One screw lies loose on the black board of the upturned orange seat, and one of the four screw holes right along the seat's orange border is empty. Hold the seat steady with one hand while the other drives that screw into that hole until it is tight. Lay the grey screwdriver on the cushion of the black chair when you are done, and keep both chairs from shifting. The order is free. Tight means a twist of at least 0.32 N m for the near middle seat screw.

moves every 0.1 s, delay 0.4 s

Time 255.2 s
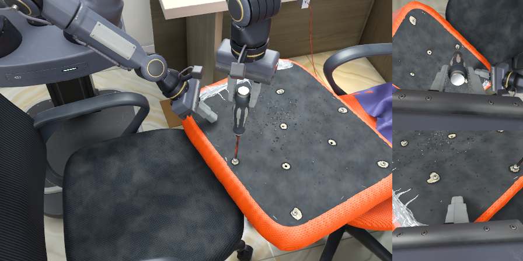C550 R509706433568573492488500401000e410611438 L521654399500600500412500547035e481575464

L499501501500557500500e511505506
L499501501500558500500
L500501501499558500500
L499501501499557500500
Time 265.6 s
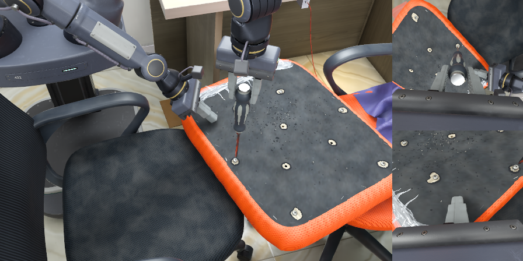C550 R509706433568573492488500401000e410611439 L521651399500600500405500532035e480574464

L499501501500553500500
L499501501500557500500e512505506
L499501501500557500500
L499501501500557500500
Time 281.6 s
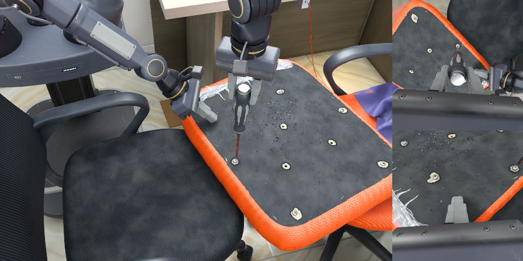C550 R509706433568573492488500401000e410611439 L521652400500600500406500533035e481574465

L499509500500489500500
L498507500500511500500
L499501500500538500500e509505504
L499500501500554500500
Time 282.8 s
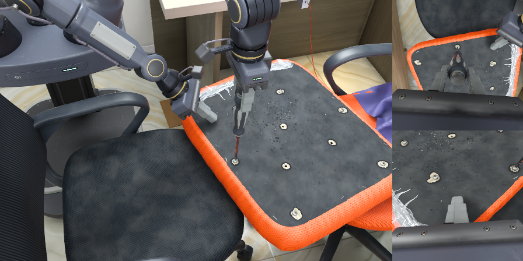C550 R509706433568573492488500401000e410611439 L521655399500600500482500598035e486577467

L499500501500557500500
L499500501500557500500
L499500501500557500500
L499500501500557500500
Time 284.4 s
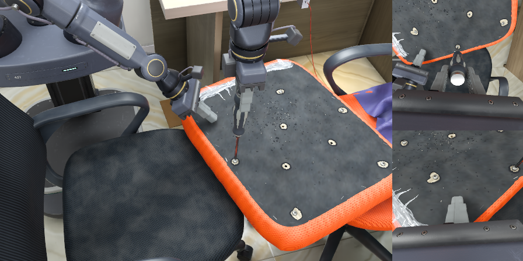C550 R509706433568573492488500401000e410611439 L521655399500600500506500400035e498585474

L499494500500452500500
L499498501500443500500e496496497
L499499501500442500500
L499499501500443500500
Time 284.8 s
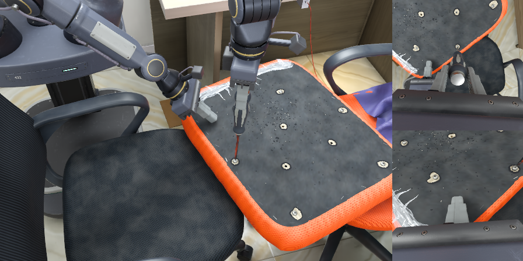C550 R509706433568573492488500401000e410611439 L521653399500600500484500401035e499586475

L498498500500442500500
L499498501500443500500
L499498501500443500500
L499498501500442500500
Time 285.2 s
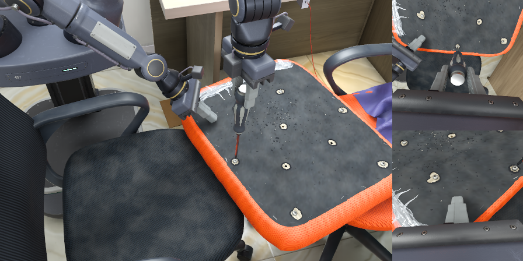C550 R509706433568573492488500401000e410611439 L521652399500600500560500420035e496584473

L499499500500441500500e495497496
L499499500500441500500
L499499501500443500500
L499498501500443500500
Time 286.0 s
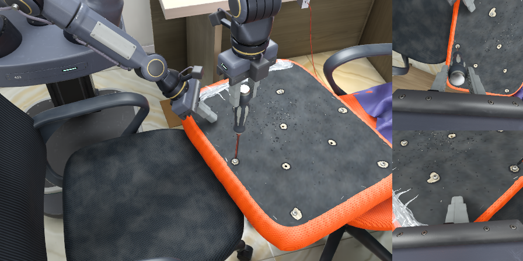C550 R509706433568573492488500401000e410611439 L521652399500600500575500566035e490579470

L499499501500442500500
L499499500500442499500
L499498500500442499500
L499498501500442500500
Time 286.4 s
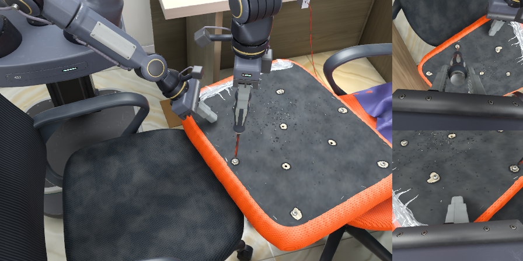C550 R509706433568573492488500401000e410611439 L521652399500600500511500599035e487577468

L499498501499445500500e496499497
L499499501500465500500
L499499501500486500500
hold
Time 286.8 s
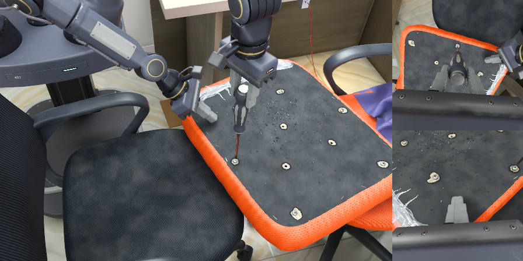C550 R509706433568573492488500401000e410611439 L521652399500600500427500568035e484576466

hold
L498504500500492500500
L498509500500489500500
L498507500500511500500
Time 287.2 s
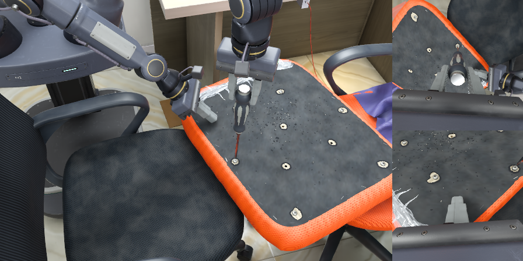C550 R509706433568573492488500401000e410611439 L521652400500600500405500532035e483575465

L499502501500538499500
L500500501500554500500
R499501500 L500500501500558500500
L500500501500558500500
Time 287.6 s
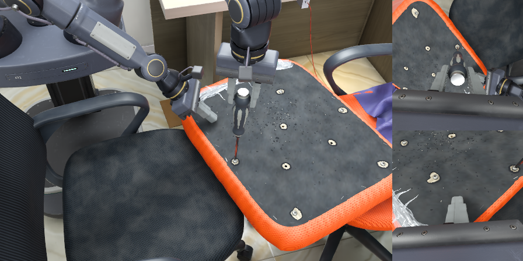C550 R509706433568573492488500401000e410611439 L521655399500600500403500525035e482576465

L499500501499557499500
L499500501499556500500e510505506
L500500500500556500500
L500500500500557500500
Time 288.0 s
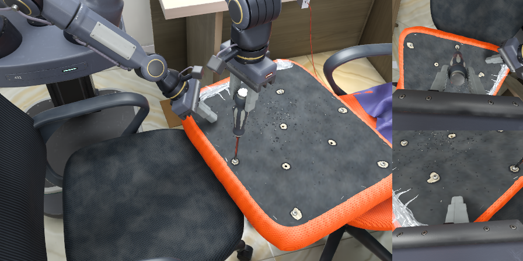C550 R509706433568573492488500401000e410611439 L521655399500600500446500584035e485577466

L499500500499556500500
L499500501499556500500
L499500500499557500500
L499500500500556500500e511507505
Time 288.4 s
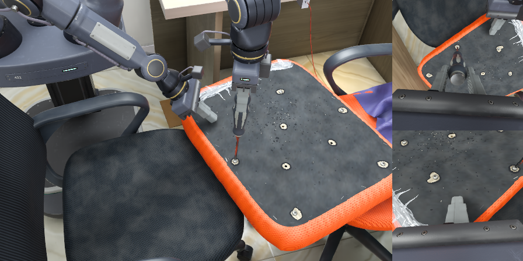C550 R509706433568573492488500401000e410611438 L521655399500600501524499597035e488578468

L499500500500558500500
L499500501499556500500
L499500501499557500500
L499500501500556500500
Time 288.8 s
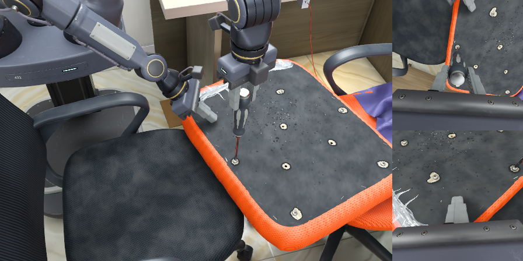C550 R509706433568573492488500401000e410611438 L521655399500600500587500550035e490580470

L499500500500556500500
L499500501500556500500
L499500501500557500500e509510503
L499500501500557500500
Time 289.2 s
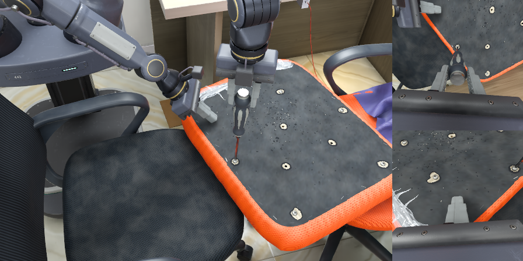C550 R509706433568573492488500401000e410611438 L521655399500600500596500471035e494582472

L499500501500557500500
L499500500500556500500
L499499501500551500500
L499494501500526500500
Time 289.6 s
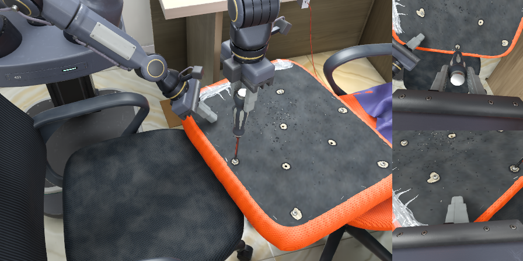C550 R509706433568573492488500401000e410611438 L521655399500600500545500411035e497584473

L499490501500496500500
L499490500500468500500
L499495500500451500500e496496498
L499498500500444500500e496496498
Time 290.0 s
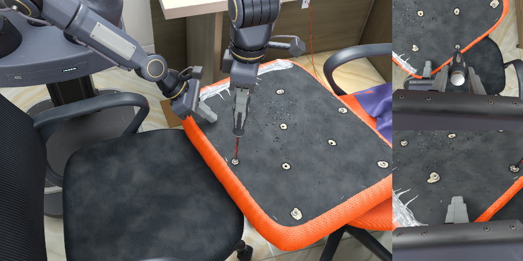C550 R509706433568573492488500401000e410611438 L521655399500600500473500404035e499587474

L499499501500443500500
L498498501500442500500
L499498501500442500500
L499498500500443500500
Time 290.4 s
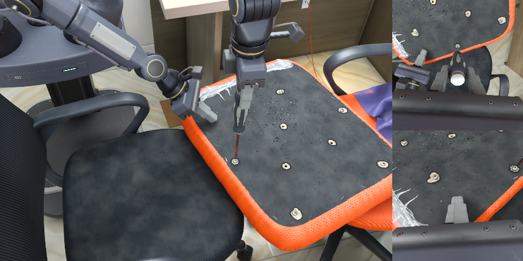C550 R509706433568573492488500401000e410611438 L521653399500600500522500402035e498585474

L499499500500441500500e495497496
L499498500500442500500
L499498501500442500500
L499498501500442500500
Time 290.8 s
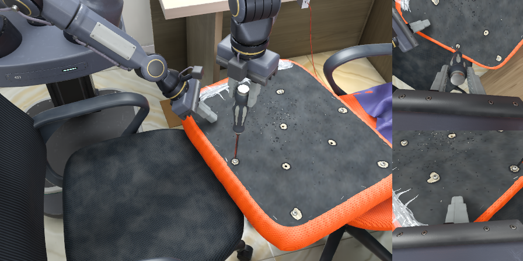C550 R509706433568573492488500401000e410611438 L521653400500600500587500450035e495582473

L499499501500442500500
L499499501500441500500
L499498501500442500500
L499498501500442500500e496498496
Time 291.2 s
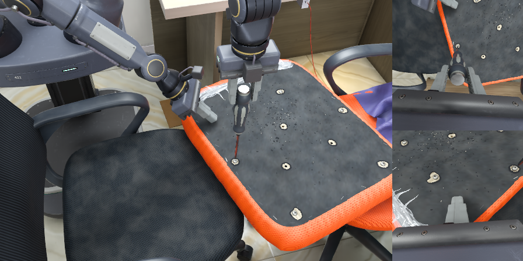C550 R509706433568573492488500401000e410611438 L521652399500600500595500530035e492580471

L499499500500442500500
L499499500500443500500
L499498500500442500500
L499498501500442500500
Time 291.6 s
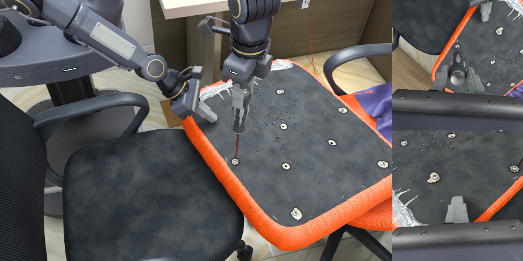C550 R509706433568573492488500401000e410611438 L521652400500600500541500591035e489578469

L499499501500443500500
L499499501500442500500
L499498501500445499500
L499498501500466499500e498499498
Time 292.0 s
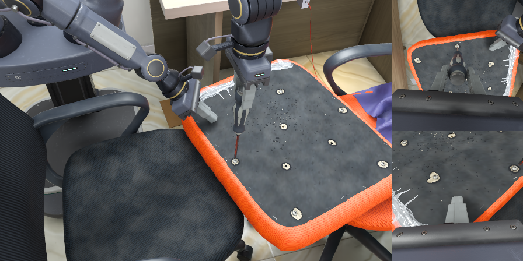C550 R509706433568573492488500401000e410611438 L521652399500600500460500592035e486577468

L499498500500487500500
hold
L499499501
L499500501500498500500
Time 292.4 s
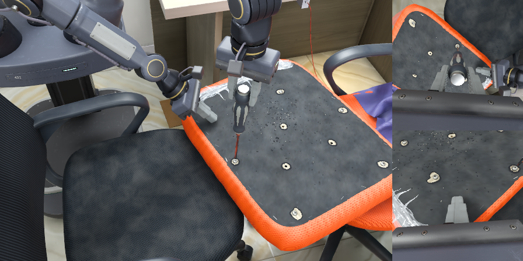C550 R509706433568573492488500401000e410611438 L521652400500600500407500537035e482575465

L499504501500491500500
L499509500500489500500
L499507501500512499500
L499502501499540499500
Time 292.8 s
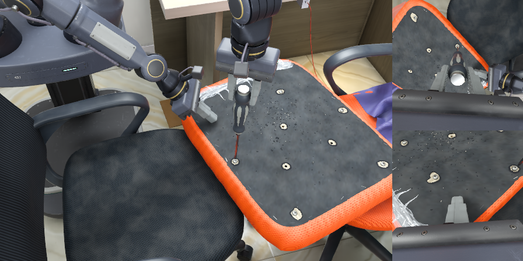C550 R509706433568573492488500401000e410611438 L521653399500600500405500532035e483575465

L499500501500554500500
L500500500500557500500
L499500500500557500500
L499500501499557500500
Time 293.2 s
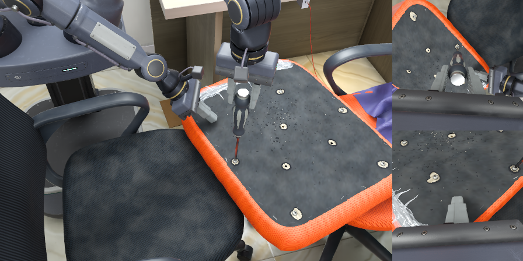C550 R509706433568573492488500401000e410611438 L521655399500600500408500539035e483576465

L499500501499559500500e511506506
L499500500500558500500
L499500500500558500500
L499500500500557500500
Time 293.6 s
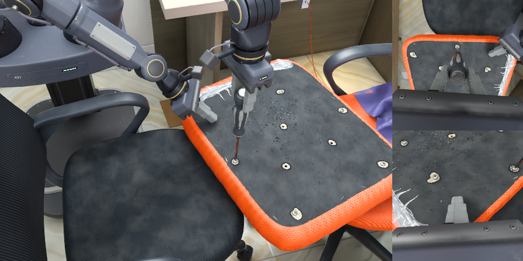C550 R509706433568573492488500401000e410611438 L521655399500600500465500594035e486577467

L499500501499557500500
L499500501499557500500
L499500500500557500500e511508505
L499500500500558500500
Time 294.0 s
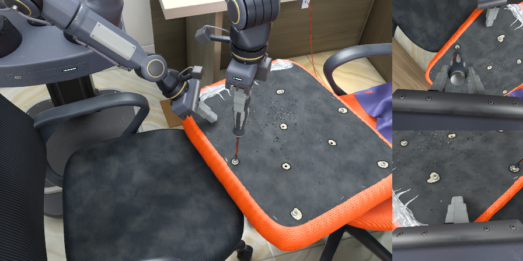C550 R509706433568573492488500401000e410611438 L521655399500600501536499593035e489579469

L499500501500557501500
L499499501500553500500
L499494500500526500500
L499490501500495500500
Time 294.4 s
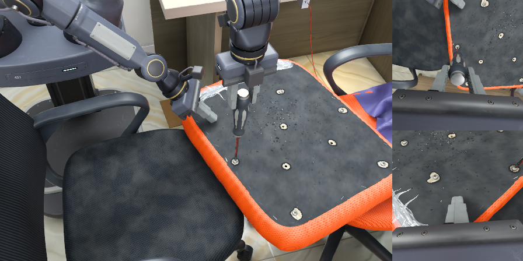C550 R509706433568573492488500401000e410611438 L521655399501600500596499527035e492581471

L499490500500470500500
L499495501500456500500
L499497501500449500500
L499498501500448500500
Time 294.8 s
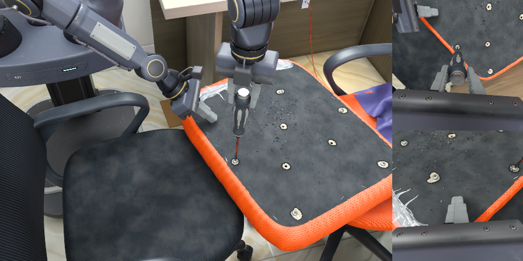C550 R509706433568573492488500401000e410611438 L521654399500600500597500474035e495582472

L499498500499448500500e496498497
L499499500499449500500
L499499501500448500500
L498498501500448500500
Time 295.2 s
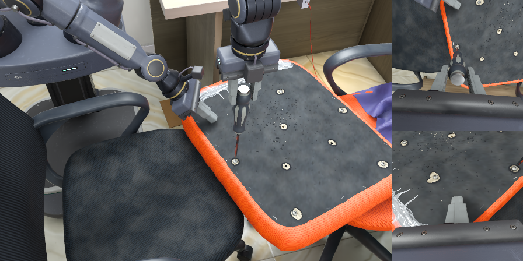C550 R509706433568573492488500401000e410611438 L521653400500600500593500536035e492580471

L499498501500447500500
L499499500500449500500
L499499500500447500500
L499498500500448500500e496498496
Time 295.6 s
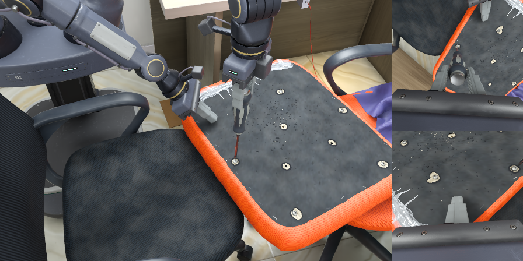C550 R509706433568573492488500401000e410611438 L521653399500600500552500585035e489579470

L499498501500448500500
L499499501500448500500
L499499501500447500500
L499498501500451500500
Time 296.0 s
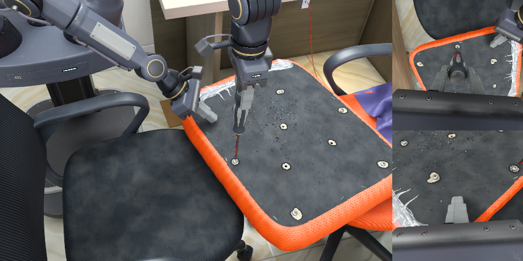C550 R509706433568573492488500401000e410611438 L521653399500600500470500595035e486577468

L499498501500469499500
hold
L499499500500498500500
hold
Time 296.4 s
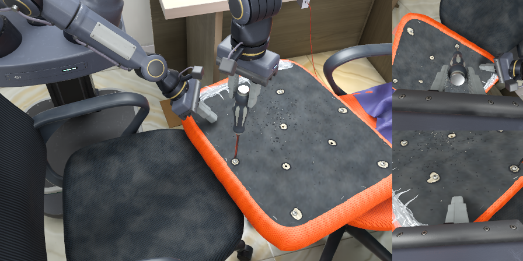C550 R509706433568573492488500401000e410611438 L521653399500600500418500557035e484576466

hold
L499504501500492500500
L499510501500488500500
L499508501500508500500
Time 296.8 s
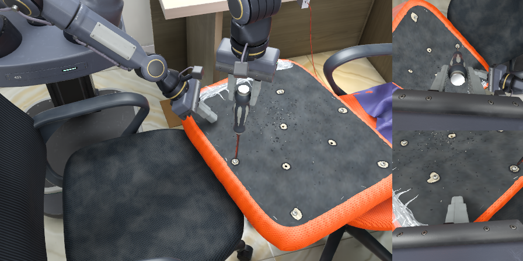C550 R509706433568573492488500401000e410611438 L521653399500600500405500532035e482575465

L499502501500534499500e508504504
L499501501500547499500
L500501501500550500500
L500501501500551500500
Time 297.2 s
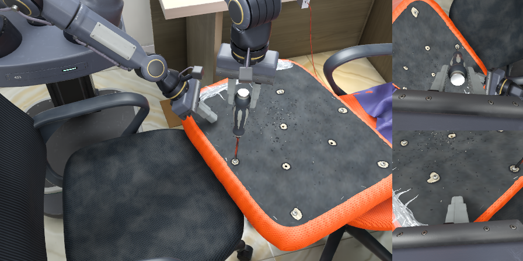C550 R509706433568573492488500401000e410611438 L521655399500600500403500524035e482575465

L500501501499551500500
L499501501499550500500
L499501500500549500500
L499501500500532500500
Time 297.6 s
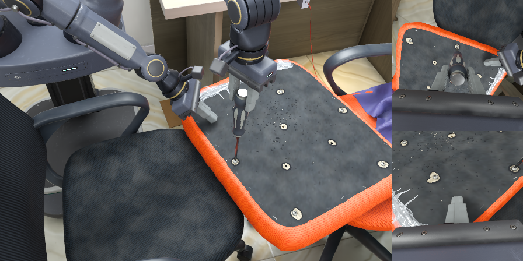C550 R509706433568573492488500401000e410611438 L521655399500600500430500572035e485577466

hold
L499501501499503500500
hold
hold
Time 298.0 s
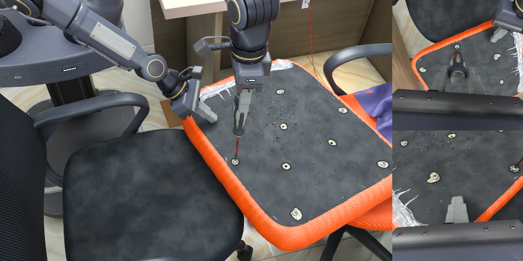C550 R509706433568573492488500401000e410611438 L521655399500600501500499600035e487578468

hold
L499501500500520500500
L499502500500536500500
L500502500499530500500e508506503
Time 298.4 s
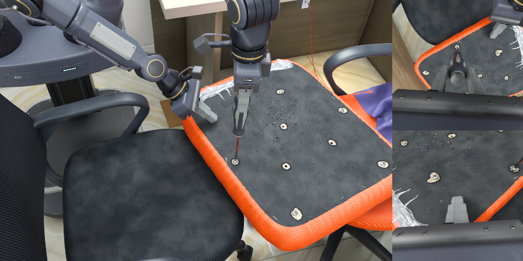C550 R509706433568573492488500401000e410611438 L521655400500600500504500600035e488578468

hold
hold
hold
L498491501
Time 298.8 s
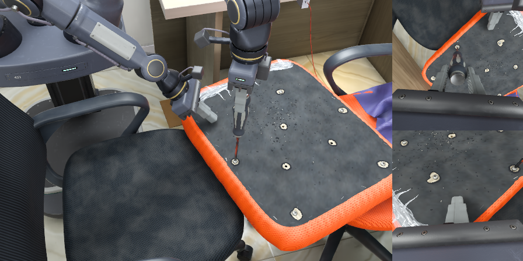C550 R509706433568573492488500401000e410611438 L521655399500600500533499594035e489578468

R498499501 L498482501500499500500
R495491501 L499483501500481500500
R491480502 L499492500500461500500
R489469502 L499497500500451500500
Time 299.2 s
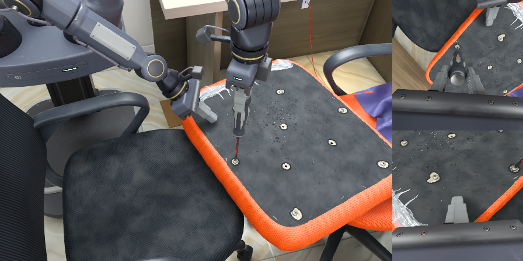C550 R509706433568573492488500401000e410611438 L521655399500600500537500593035e490579469

R487466502e485471497 L499497501500450500500
R482465501e483468499 L499498501500449500500
R476466500500501500515 L499499501500449500500
R464470498500504501500 L498499501500449499500
